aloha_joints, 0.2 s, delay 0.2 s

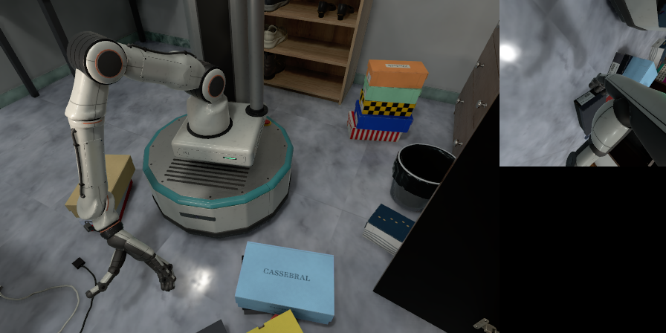R joints 28 52 110 -89 -49 -66, 626 -102 182, 86 18 -48, -48 65 -59, 136, tips 21 -45 155, 30 176 156, 6 177 157, -18 178 151, -41 170 128. Torso joints 6. Base. Camera 904 340 1060, -70 -16 -70, -20 98 -2
[0.488, 0.913, 1.913, -1.548, -0.864, -1.150, 1.00, 0.021, -0.045, 0.155, 0.030, 0.176, 0.156, 0.006, 0.177, 0.157, -0.018, 0.178, 0.151, -0.041, 0.170, 0.128, 0.006, 0.000, 0.000, 0.000]

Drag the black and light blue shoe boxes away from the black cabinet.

[0.434, 1.032, 1.781, -1.617, -1.175, -0.943, 1.00, 0.021, -0.044, 0.155, 0.030, 0.176, 0.156, 0.005, 0.176, 0.157, -0.018, 0.178, 0.151, -0.042, 0.173, 0.123, 0.006, 0.000, 0.000, 0.000]
